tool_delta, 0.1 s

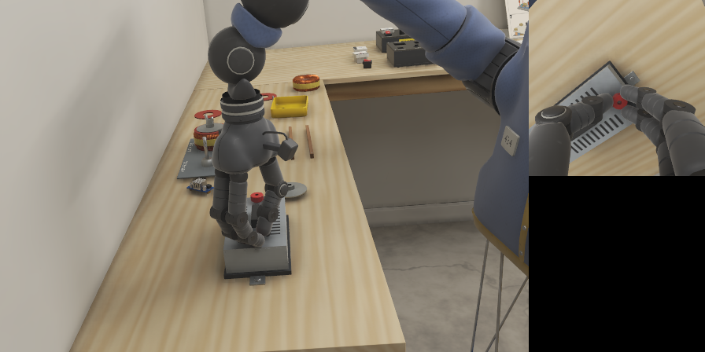R -51 421 767, 0 100 0, -67 0 -74, 9, tips 0 -16 176, 15 14 178, -15 17 178. Camera 494, -4 40 92, 100 9 0

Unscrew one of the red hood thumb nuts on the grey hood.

R498501499500500453491t500509497i500495498m500493498
